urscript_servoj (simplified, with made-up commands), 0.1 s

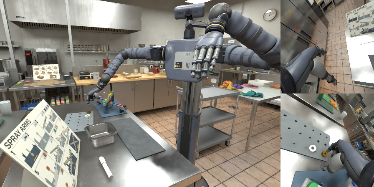R joints 81 92 -117 100 37 -45 91, 406 -596 1000, -1 1 -100, 65 -76 -1, 31, tips 15 15 125, 15 79 126, 6 43 74, -10 40 66, -22 40 60. L joints 81 49 -53 107 63 -97 47, 563 237 1328, 0 0 -100, -100 0 0, 96, tips 15 12 123, 21 -106 124, 4 -106 125, -13 -107 122, -28 -104 102. Torso joints 888. Base. Camera 1100 383 1392, -77 -58 -26, -60 80 1
right: servoj([1.4076, 1.5982, -2.0358, 1.7471, 0.6382, -0.7824, 1.5912])
right: rq_move(173)
right: set_thumb([0.015, 0.015, 0.125])
right: set_index([0.015, 0.079, 0.126])
right: set_middle([0.006, 0.043, 0.074])
right: set_ring([-0.010, 0.040, 0.066])
right: set_little([-0.022, 0.040, 0.060])
left: servoj([1.4153, 0.8608, -0.9267, 1.8711, 1.0974, -1.6928, 0.8152])
left: rq_move(0)
left: set_thumb([0.015, 0.012, 0.123])
left: set_index([0.021, -0.106, 0.124])
left: set_middle([0.004, -0.106, 0.125])
left: set_ring([-0.013, -0.107, 0.122])
left: set_little([-0.028, -0.104, 0.102])
set_torso([0.888])
set_base([0.000, 0.000, 0.0000])

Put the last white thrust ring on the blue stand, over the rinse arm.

right: servoj([1.3675, 1.4722, -2.0469, 1.6289, 0.6396, -0.6921, 1.5854])
left: servoj([1.4152, 0.8614, -0.9264, 1.8719, 1.0982, -1.6932, 0.8156])
set_base([0.000, 0.000, -0.0002])
